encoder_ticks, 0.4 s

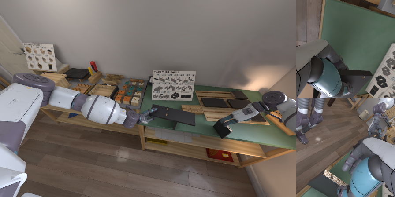R joints 53 68 -52 84 114 -80 -107, 584 -476 152, 16 7 -99, -32 95 1, 38, tips 21 29 153, 30 88 154, 6 88 154. L joints 88 46 -123 116 -10 -32 -88, 618 42 123, 73 -68 -1, 1 0 100, 10, tips 21 -37 155, 30 -67 154, 6 -68 153. Torso joints 551. Base. Camera 131 14 754, 70 12 -71, 17 -99 0
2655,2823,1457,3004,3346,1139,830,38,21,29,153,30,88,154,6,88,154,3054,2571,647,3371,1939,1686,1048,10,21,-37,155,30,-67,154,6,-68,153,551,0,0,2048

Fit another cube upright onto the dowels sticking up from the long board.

2629,2801,1455,2972,3335,1154,789,18,22,47,149,30,76,152,6,81,153,3055,2571,647,3372,1939,1685,1047,0,22,-54,150,29,-56,150,6,-63,151,551,0,0,2048
